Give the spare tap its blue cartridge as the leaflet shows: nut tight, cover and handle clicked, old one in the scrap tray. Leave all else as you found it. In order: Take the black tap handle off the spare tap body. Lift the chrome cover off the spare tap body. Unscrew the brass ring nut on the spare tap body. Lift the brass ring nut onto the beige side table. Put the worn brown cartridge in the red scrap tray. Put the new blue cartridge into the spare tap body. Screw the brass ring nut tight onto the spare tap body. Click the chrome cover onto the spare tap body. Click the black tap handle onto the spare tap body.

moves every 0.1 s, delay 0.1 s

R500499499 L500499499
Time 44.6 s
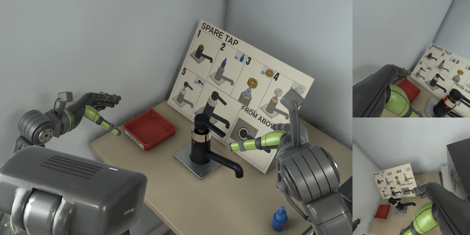C543 R536648395442555560579522557096t515488623i521606624m504606625r487607622l472604602e571671306 L459694464584553514511509401096t515512623i521394624m504394625r487393622l472396602e393736403

B500495500
B500483500
B500471499
B500468499
B500477500
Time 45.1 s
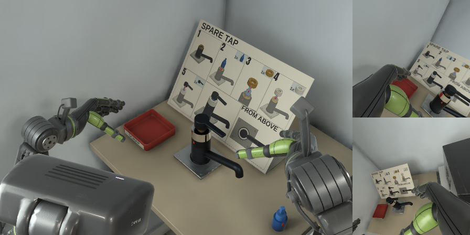C543 R541648388442555560579522556096t515488623i521606624m504606625r487607622l472604602e575671300 L464694457584553514510509401096t515512623i521394624m504394625r487393622l472396602e396736398

hold
R493500509
hold
hold
hold
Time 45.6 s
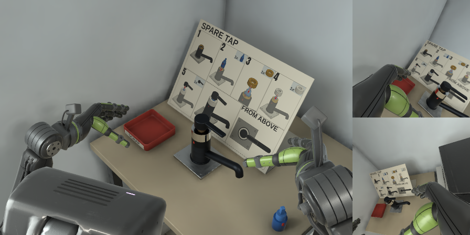C543 R542648386442556559579522557096t515488623i521606624m504606625r487607622l472604602e578671296 L465695455584552514511509401096t515512623i521394624m504394625r487393622l472396602e400737393

hold
hold
hold
hold
hold
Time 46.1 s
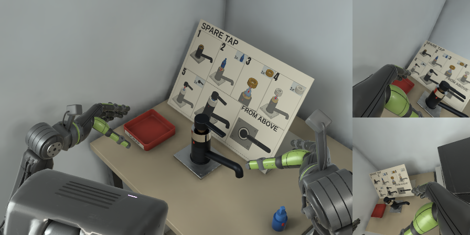C543 R543648385442555560579522557096t515488623i521606624m504606625r487607622l472604602e578671296 L466694454584553514510509401096t515512623i521394624m504394625r487393622l472396602e400736393

hold
Li501500500r500505501
Lm501500500r500528499l501515506
Li502500500m502500500r501560478l505546502
Lr502558452l507563477
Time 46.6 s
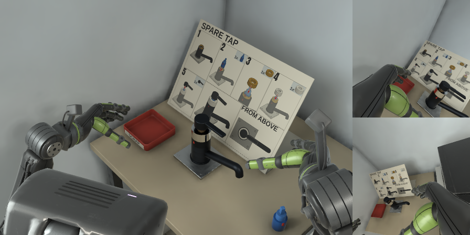C543 R543648385442555560579522557096t515488623i521606624m504606625r487607622l472604602e578671296 L466694454584553514511509401096t515512623i522395624m504394625r487403623l472399604e400737393

Lr504532448l506546454
Lr502507468l503517460
Lr500500489l501501482
Ll500498495
R502495500 Lt500491501i500512501m500509500r500500499l501499496
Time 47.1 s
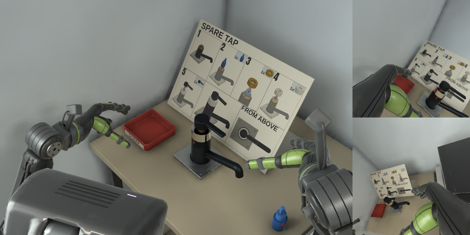C543 R543648385442555560579522557096t515488623i521606624m504606625r487607622l472604602e578671296 L466694454584553514511509401096t515512623i523394624m506394625r490460567l478462564e400736393

R505485502 Lt500488501i500515501m500512500
R508474504 Lt500486501i501513500m500512500
R511464506 Lt500488500i501511500m500512500
R513461507 Lt500487500i500505500m500512500
R512464506 Lt500495500i500505500m500511500
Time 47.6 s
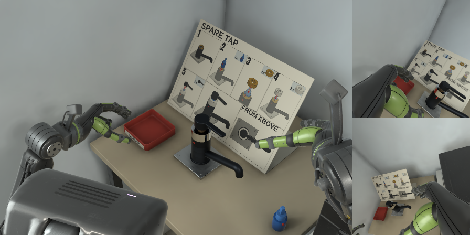C543 R547636388442555560579523557096t515488623i521606624m504606625r487607622l472604602e576663299 L466694454584553514511509401068t515495624i524414625m506411625r490460566l479461560e400737393

R509472505 Lt500495500i500505500m500505500
R506480503 Lt500497500i500502500m500501500
R504487501 Lt501483498i499508499m500506498r500499498l500500498
R504492500 Lt500497500i500502500m500502500r500499500l500500499
R502495500 Lt500503500i500500501m501500500l500500501
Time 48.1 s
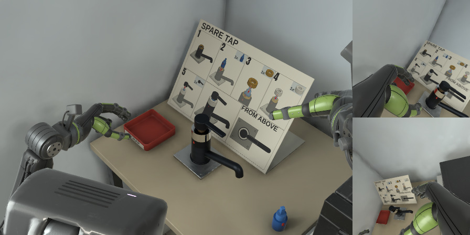C543 R551624390442555560579523557096t515488623i521606624m504606625r487607622l472604602e572653302 L466694454584553514511509401045t516481624i523421625m506421624r490460565l479461559e400737393

Li500497501r500500501l500500501
Li500499500
Lt500501500
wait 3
R501499497 L500498499
hold
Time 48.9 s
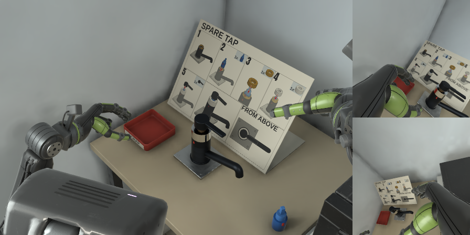C543 R551623390442555560579522556096t515488623i521606624m504606625r487607622l472604602e572652302 L466694454584553514510509401053t515487624i524419626m507419625r490459566l479461560e400736393

hold
hold
L501498499
L504497499500501500500
L510495499501504499500
L516493499502506499500
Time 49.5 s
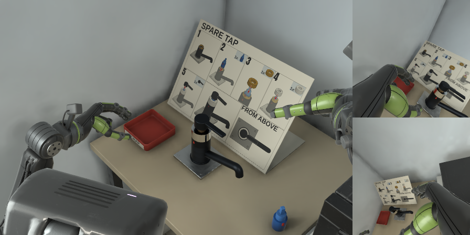C543 R552623390442555560579522556096t515488623i521606624m504606625r487607622l472604602e572652302 L466694454584553513510509401053t515487624i524419626m507419625r490459566l479461560e399736394

L523490498502508498500
L530487496502511498500
L536485494503513498500
L540484492503515498500
L542483489503516499500e504480531
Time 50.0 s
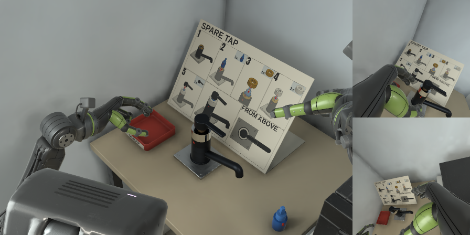C543 R552623390442555560579522556096t515488623i521606624m504606625r487607622l472604602e572652302 L480688452587550500492513401053t515487624i524419626m507419625r490459566l479461560e402732404

L544484486503516500500e504476532
L545485483502517500500e506473533
L544488482501517501500e506469532
L541492482501516503500
L537495482501514505500
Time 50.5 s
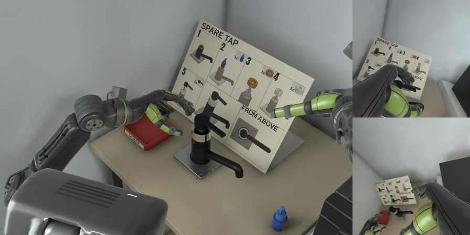C543 R552623390442555560579522556096t515488623i521606624m504606625r487607622l472604602e572652302 L504681443582551474461516409053t515487624i524419626m507419625r490459566l479461560e405718422

R500499498 L533499485501511506500
L528504489500509507500
L521507495499506508500e499453516
L514509502499503508500e497451511
L508511509500500508500e496453506
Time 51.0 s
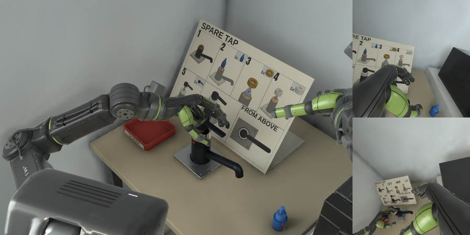C543 R552623390442555560579522556096t515488623i521606624m504606625r487607622l472604602e572652302 L521683436568561459442510419053t515487624i524419626m507419625r490459566l479461560e407694435

L502511516500497508500e493454502
L495509523499494508500e493456498
L489508527499491507500e493459494
L484506530500490505500e490462490
L480502532501489504500e488464487
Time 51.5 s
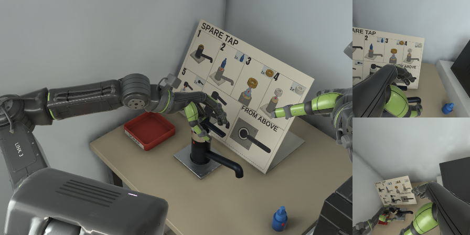C543 R552623390442555560579522557096t515488623i521606624m504606625r487607622l472604602e572652302 L521689447561570463448500415053t515487624i524419626m507419625r490459566l479461560e403669435

L477500532501489504500e489468486
L475498530501489503500e491473486
L475497527501490502500e490478486
L477496523501491501500e493482488
L480496518501492501500
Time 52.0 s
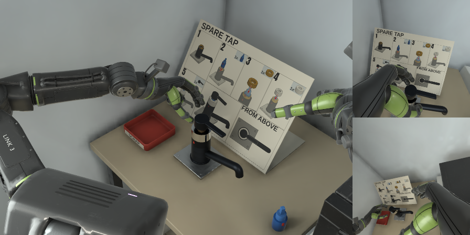C543 R552623390442555560579522557096t515488623i521606624m504606625r487607622l472604602e572652302 L508690466563574476466498406053t515487624i524419626m507419625r490459566l479461560e397652428

L484496513501494501500
L490496507501496500500
L496498503
L499499500
hold
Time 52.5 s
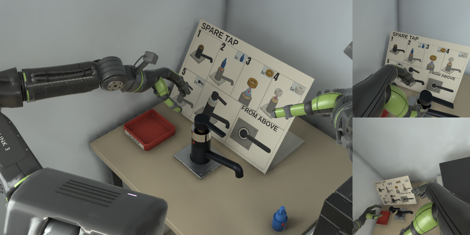C543 R552623390442555560579522557096t515488623i521606624m504606625r487607622l472604602e572652302 L501689473565574483476499403053t515487624i524419626m507419625r490459566l479461560e395648424

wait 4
L499498498
hold
hold
L500499498
hold
L501500498
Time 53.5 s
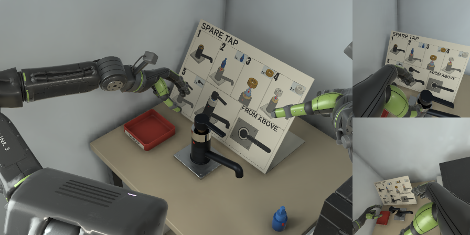C543 R552623390442555560579522556096t515488623i521606624m504606625r487607622l472604602e572652302 L501689473565574483476499403053t515487624i524419626m507419625r490459566l479461560e395647424

L509504496
L517509495
L522515494e513514516
L523519494e515521518
L518519495
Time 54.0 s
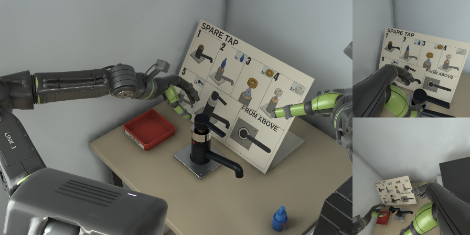C543 R552623390442555560579522556096t515488623i521606624m504606625r487607622l472604602e572652302 L509695471564575483475499403053t515487624i524419626m507419625r490459566l479461560e399651429

L512516495
L507511496
L503507498t500495500i500505500m500505500
L501503498501500500500
L500502498t500495500i500505500
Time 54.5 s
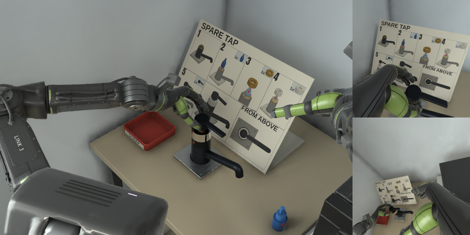C543 R552623390442555560579522557096t515488623i521606624m504606625r487607622l472604602e572652302 L514702470565574483475499403048t515485624i524422626m507422625r490459566l479461560e403662434

Lt500496500i500505500m500504500
Lt500496500i500501500m499500500
Lt500496500
L500499498t500496500m500499500
Lt500496500
Lt500496500
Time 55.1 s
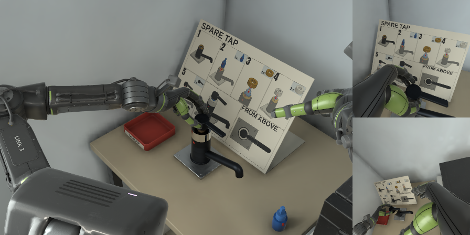C543 R552623390442555560579522556096t515488623i521606624m504606625r487607622l472604602e572652302 L514703470565575484475500403039t515478624i524424626m506423625r490459566l479461560e403662434

Lt500495499i500505499m500503499
Lt501480494i499512497m499511497r500500497l500500498
L500498499t503466487i498519495m499518494
L500496499t504463484i498521495m499519494r500500497l501500497
L499495499t505462484i498521495r500500497
L499493499i497515497m500520494l501499498
L500489499m500520493r500500497l501500498
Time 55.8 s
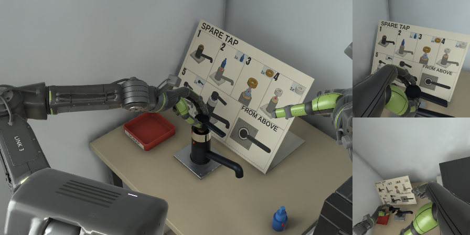C543 R552623390442555560579522556096t515488623i521606624m504606625r487607622l472604602e572652302 L514702470565575484475500403031t514474624i525431624m505425625r490459562l479461557e403662434

L500484499i497514496r500500497l500500498
L499480499
L498486498i498516495m501521492r500499497l500500498e500491498
Le501494499
hold
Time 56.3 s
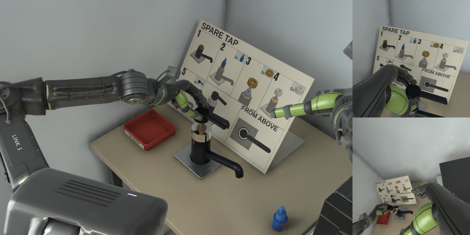C543 R552623390442555560579522557096t515488623i521606624m504606625r487607622l472604602e572652302 L514696470565575484476500403031t517473624i523430625m504425625r491459559l479460554e402659433

L500498499t502465485r499499499l500499499
hold
L500498496t501468487i498515496m501518494r499499499l500499499
L501498487500503499500t500474491i498511497m501515495r500499499l500499499
L501499476501507499500t499478493i499509498m501513496
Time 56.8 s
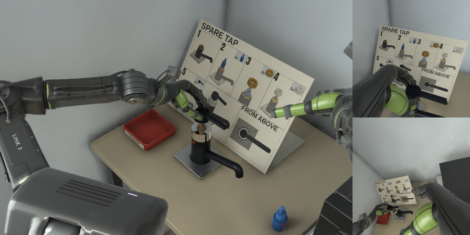C543 R552623390442555560579522557096t515488623i521606624m504606625r487607622l472604602e572652302 L514696469565575484475500403031t517473624i524430625m505425625r490458557l478459552e402659433

L502505465502511498500t498481494i499507498m501511497r500499499l500499499
L503512459502513498500t498483495i499506498m501511497
L502522462502514498500t499485496i499505499m501510497
L502532467501514497500t500486496i499504499
L502537472501514497500t501487497i499503499m501511497
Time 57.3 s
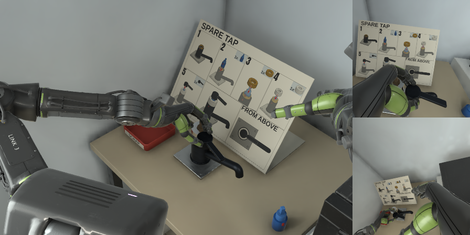C543 R552623390442555560579522557096t515488623i521606624m504606625r487607622l472604602e572652302 L515704450562573471454504411032t514474624i524430625m506424625r490457555l478458551e399656431

L501539475501514497500
L501539477501513497500t501488497m500510497
L501538478501512497500
L501534482501510498500
L500530487501507499500i499502500
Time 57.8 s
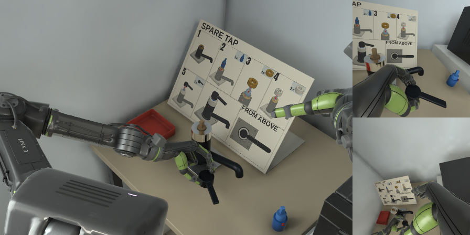C543 R552623390442555560579522556096t515488623i521606624m504606625r487607622l472604602e572652302 L515726437557570458434509425032t515474624i524430625m506424625r490457555l478458551e401667434

L499524493
L500517497
L500511499
L499508499
L500503499
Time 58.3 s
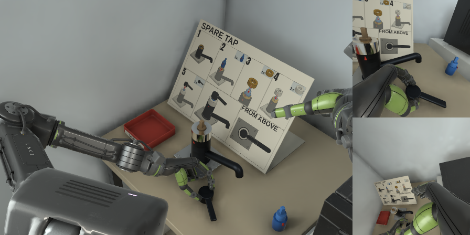C543 R552623390442555560579522556096t515488623i521606624m504606625r487607622l472604602e572652302 L516737435556570456431510428032t515474624i524430625m506424625r490457555l478458551e403675435

hold
L500500498
Lt499489497
hold
Lt499492498m501507498
Lt500497500i500501500m500503500
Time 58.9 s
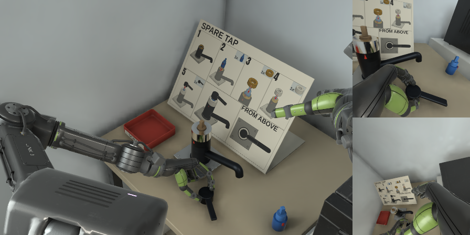C543 R552623390442555560579522556096t515488623i521606624m504606625r487607622l472604602e572652302 L516737435556570456431510428032t516474623i524430625m506424625r490457555l478458551e403676435

Lt500501500i500499500m500499500
Lt500503500i500496500m500497500
L499498499t500505500i500494500m500495500
L496488502t500519500i500481500m500484499r500502504l501502504
L491477507500499500500t500517501i499480500m500488500l500501503
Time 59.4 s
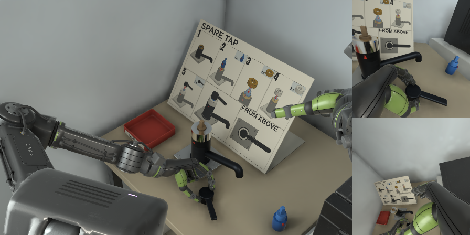C543 R552623390442555560579522556096t515488623i521606624m504606625r487607622l472604602e572652302 L515737435556570456431510428039t516477624i524427625m506420625r490457555l478458551e403676435

L484468513500496501500i500489500m501496500r500502507l501502506
L478463517500493501500i500499500l500501503
L476460518499490502500i500503500r500500504l500500503
L476459518499488502500r500500502l500500502
L478458518499488502500m500501500r500500502
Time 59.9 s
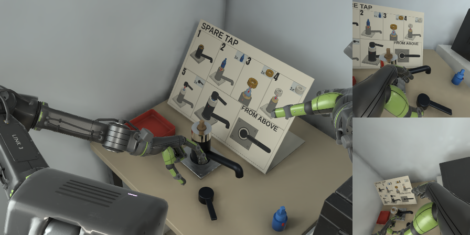C543 R552623390442555560579522557096t515488623i521606624m504606625r487607622l472604602e572652302 L506721443559571461439508421068t515494625i524411625m507411625r490460563l478460557e397655429

L481460521499487503500r500500502
L490464528498485503500l501500501
L500469534498485503500
L512481538499486503500
L522494537499488502500
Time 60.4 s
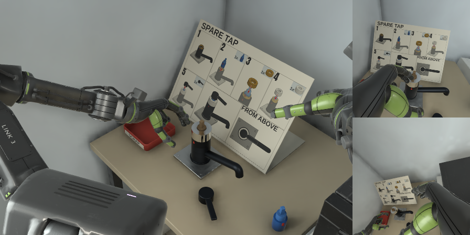C543 R552623390442555560579522557096t515488623i521606624m504606625r487607622l472604602e572652302 L499702456564573474459504409067t515494625i524412625m507412625r490459566l479460559e402629417

L526509526499491501500
L525519514499494501500
L518522504
L512521498
L506515496
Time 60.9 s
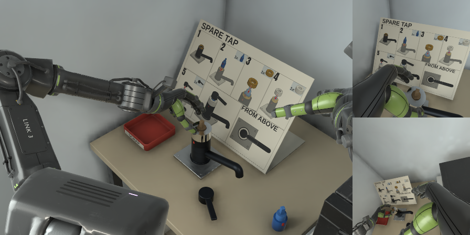C543 R552623390442555560579523556096t515488623i521606624m504606625r487607622l472604602e572652302 L512706471564575483475499403067t515494625i524412625m507412625r490459566l479460559e411638430

L502509497t500496500i500506500m500505500
L501504498
L501502499i500505500m500505500
L500501499t499497500i500505500m500505500
Lt499496500i500505500m500505500
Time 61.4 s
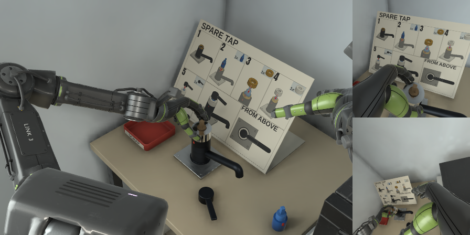C543 R552623390442555560579522556096t515488623i521606624m504606625r487607622l472604602e572652302 L514712470564575483475500403059t516491625i524418625m506417625r490459566l479460559e410647433

Li500505500m500500499
Lt500496500i500500501m500499500
Lt500496500i500499500
Lt500496500
Lt500496500
Lt500493499i500504500m500504499
L500498499t502477495i499513498m499513497r500500498l500500498
L500496499t503462488i498521496m499520495r500500497
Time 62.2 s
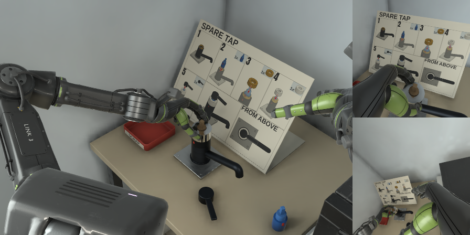C543 R552623390442555560579522556096t515488623i521606624m504606625r487607622l472604602e572652302 L514712470565575483475500403050t515484625i524420625m507417625r490459566l479460559e410648433

L500495499t504459485i498522495m499522494l500500497
L500493499t505457484i498518496m500524493r500500497
L500489499i498518496m500525493r500500497l501499498
L500484499m500525492l501499498
L499486499i497519495r500500497l500499498
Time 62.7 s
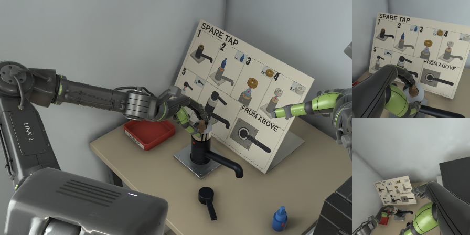C543 R552623390442555560579523556096t515488623i521606624m504606625r487607622l472604602e572652302 L514709470565574483475500403043t514480624i524426625m505419625r490459562l479460556e410645433

L500489499t504465488i497515496m501522493l500500498
L500493499t503470491i498513497m501520495r500499497l500500498
Ll500499498
Lt502470491r500499498
hold
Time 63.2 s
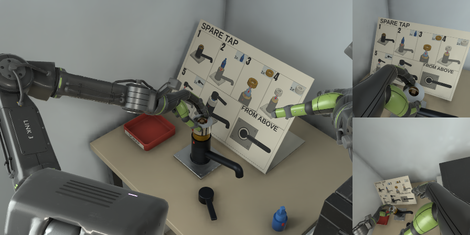C543 R552623390442555560579522556096t515488623i521606624m504606625r487607622l472604602e572652302 L514705470564575483475500403043t516480624i524426625m505419625r490459558l479459552e411640430

L499497498t501473493i498511498m501517496r499499499l500500499e502496499
L500487498t500478495i498509499m501514497e505484493
L499477497t500481496i498507499m501513497r500499499e509472486
L494476490500502500500t500484497i499505499m501511498r500499499e507466479
L489480481501506499500i499504499e502468476
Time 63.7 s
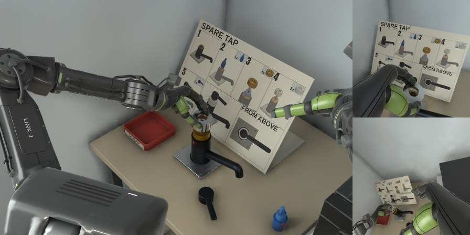C543 R552623390442555560579523556096t515488623i521606624m504606625r487607622l472604602e572652302 L514701470564575483475500403044t515481624i524427626m506418626r490458556l478458551e413633427

L483492472501510499500m501513497e492480478
L478506466500513499500t501483496
L479521468500514498500
L482532473500515499500
L486539477500515499500t501484497m500512497
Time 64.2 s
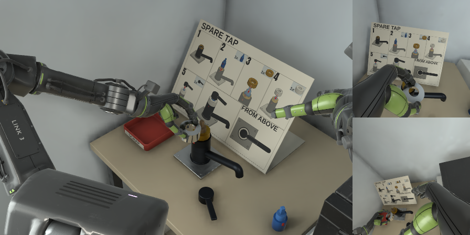C543 R552623390442555560579522557096t515488623i521606624m504606625r487607622l472604602e572652302 L504700455562573472457502410044t515481624i524427625m506418626r490457556l478458551e406628419

L488540479500514499500
L488540480500513499500t501485497
L488539482500513499500
L491536485500510499500
L493532489500507500500
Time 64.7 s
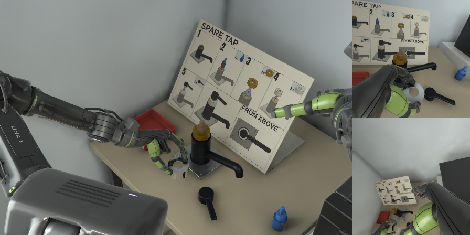C543 R552623390442555560579522556096t515488623i521606624m504606625r487607622l472604602e572652302 L497720445555572458437503422044t515481624i524427625m506418626r490457556l478458551e400643426

L496524494500504500500
L498518497
L500512499
L500508499
L500503499
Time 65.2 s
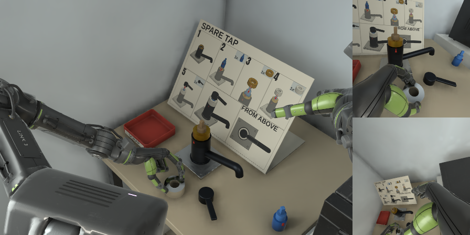C543 R552623390442555560579522556096t515488623i521606624m504606625r487607622l472604602e572652302 L495736441551572453430503429044t515481624i524427625m506418625r490457556l478458551e400654430

Lt500485497i499503499
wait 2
Lt499493499i499502500m501506499
L500500499500499500500t500501500i500500501m500501500
Lt500502500i500498500m500498500
Lt500504500i500495500m500496500
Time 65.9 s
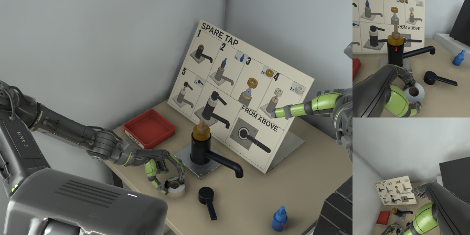C543 R552623390442555560579522556096t515488623i521606624m504606625r487607622l472604602e572652302 L495737441552571453430504428046t516483624i524427625m506417626r490457556l478458551e399655430

L500499498t500511500i500486500m500490500r500501502l500501501
L500497499t500513500i499481500m500487499r500503503l501503503
L497490501500495500500t500509500i499483499m500489499r500502506l501502505
L495482502500491500500t500499500i499498500m500503500r500501504
L495482503501491501500i500507500m500511500l500500502
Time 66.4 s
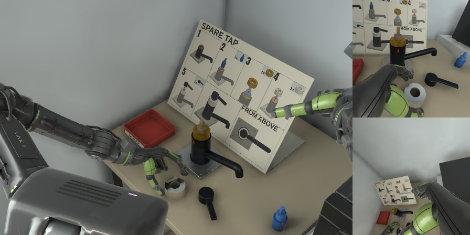C543 R552623390442555560579523556096t515488623i521606624m504606625r487607622l472604602e572652302 L494734442554571456434503425075t515495624i524407625m506403625r490460560l479461555e398654429

L495488503501492502500r500500502l500499503
L496492502501492502500
L497493502501492501500i500502500m500502500r500500502l500500503
L498492502501492501500r500500502
L499489503501492502500r500500502
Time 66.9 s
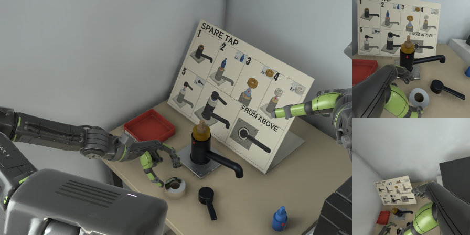C543 R552623390442555560579522557096t515488623i521606624m504606625r487607622l472604602e572652302 L492729444559573465446503416062t516491624i524415625m506415625r490460563l478460558e387660421

L504479506503494507500r500500502l501500501
L509469508506496512500
L513464509507498515500
L515459511508498517500
R500499499 L516455513508499519500
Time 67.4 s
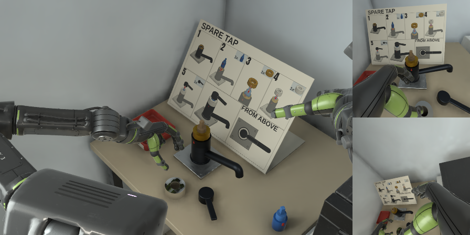C543 R552623390442555560579522556096t515488623i521606624m504606625r487607622l472604602e572652302 L495717449549584477454502411061t516491624i524416625m506415625r490460566l479461560e387662422

L518455515509504520500
L520459516509512519500
L518473515508522514500
L516488513507529508500
L513496511506532505500
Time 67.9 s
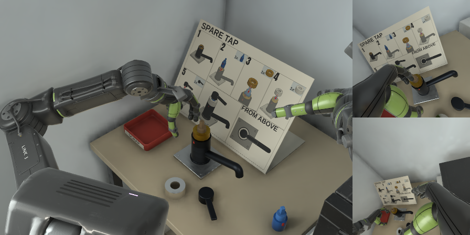C543 R552623390442555560579523556096t515488623i521606624m504606625r487607622l472604602e572652302 L504696458514598488435500424061t516491624i524416625m506415625r490460566l479461560e408676438

L511499510505533503500
L511500511505533502500e519506507
L512501511505533502500e522507507
L512501510505531501500
L510501508505529500500
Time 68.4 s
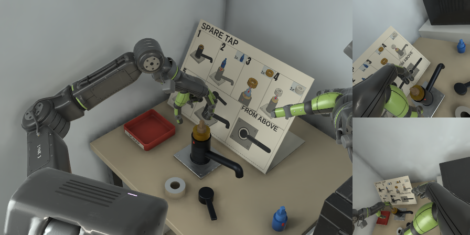C543 R552623390442555560579522556096t515488623i521606624m504606625r487607622l472604602e572652302 L510697465502600493403500477061t516491624i524416625m506415625r490460566l479461560e420681443

L508500507505526500500
L506502506504521500500
L505512504503516500500
L503521502502512499500
L502526501502506500500
